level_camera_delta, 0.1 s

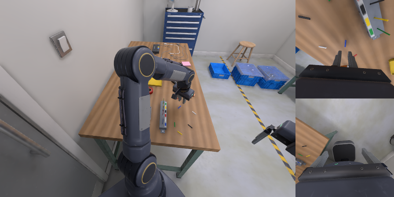R 419 407 141, 0 100 0, 56 0 -83, 110. L 214 537 514, 18 97 17, -69 0 72, 20. Camera 1397, 0 71 70, 100 0 0

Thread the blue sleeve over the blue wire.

R500501500 L499520500501500499500
